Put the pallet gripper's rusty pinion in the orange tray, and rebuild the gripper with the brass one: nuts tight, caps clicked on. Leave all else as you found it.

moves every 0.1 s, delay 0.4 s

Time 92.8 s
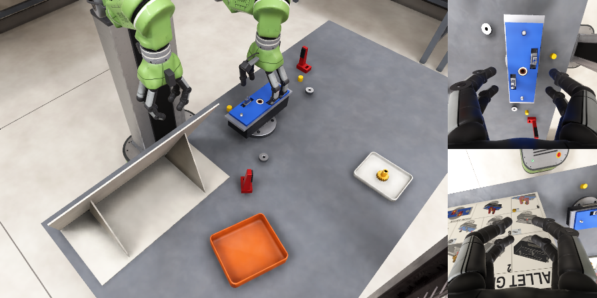C553 R468650395500600501580499560032t518476647i518524646m482524646r482477646e430614457 L529669432500600500429500570088t518552647i518448647m482448647r482552647e505629501

L500499502
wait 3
L500510503
L500521504
L500527503
L500528501
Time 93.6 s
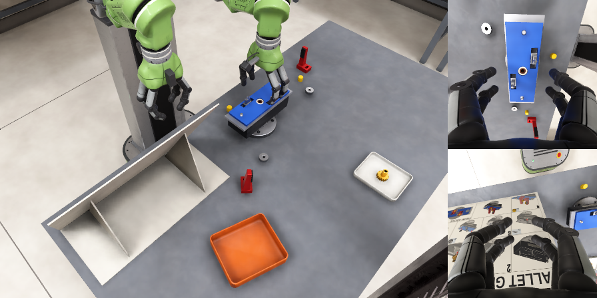C553 R468650395500600501580500560032t518476647i518524646m482524646r482477646e430614457 L529669432500600500429500570088t518552647i518448647m482448647r482552647e505629502

L500523501
L500515502
L500507502
hold
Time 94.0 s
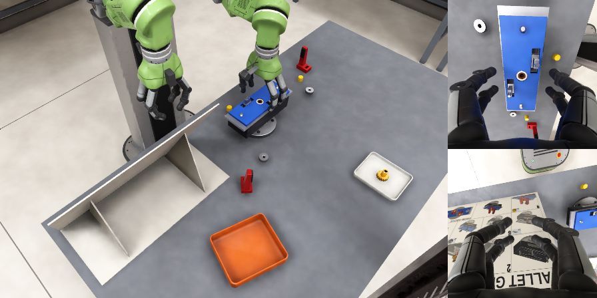C553 R468650395500600501580500560032t518476647i518524646m482524646r482477646e430614457 L529678432500600501429499570088t518552647i518448647m482448647r482552647e504632503

hold
hold
hold
hold
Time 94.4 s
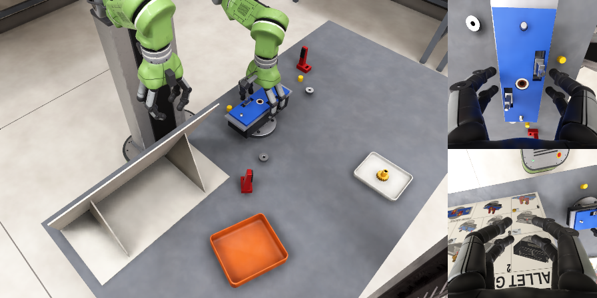C553 R468650395500600501580500560032t518476647i518524646m482524646r482477646e430614457 L529684432500600500429500570088t518552647i518448647m482448647r482552647e504633504

hold
Lt500494500i500505500m500505500r500496500
hold
Lm500505500r500495500
Li500505500m500505500r500495500
Li500505500m500505500r500495500
Lt500499500i500505500m500505500r500495500
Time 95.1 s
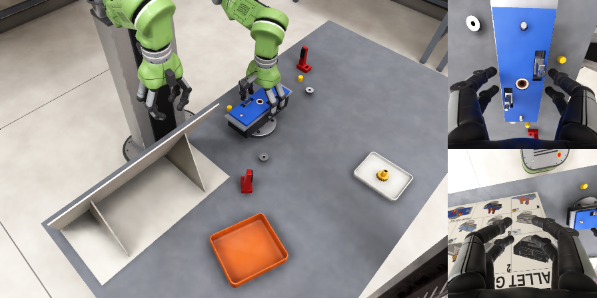C553 R468650395500600501580500560032t518476647i518524646m482524646r482477646e430614457 L529684432500600500429500570083t518549647i518450647m482450647r482550647e504633505

Lt500497500i500499500m500499500r500495500
Lt500497500i500499500m500499500r500500499
Lt500496500
Lt500494499i500510499m500510499r500490499
